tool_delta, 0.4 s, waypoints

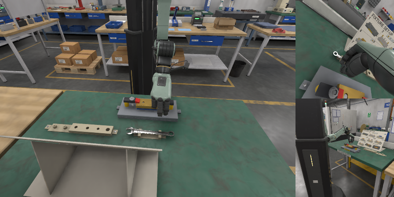R 71 431 454, 1 100 -1, -20 -1 -98, 9, tips 19 41 149, 31 67 150, 8 71 150, -13 51 69. Base. Camera 1367, 0 62 78, 100 0 0

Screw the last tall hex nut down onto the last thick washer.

R394457469501500490491t501506498i499496499m500497499r500500500 B500500500
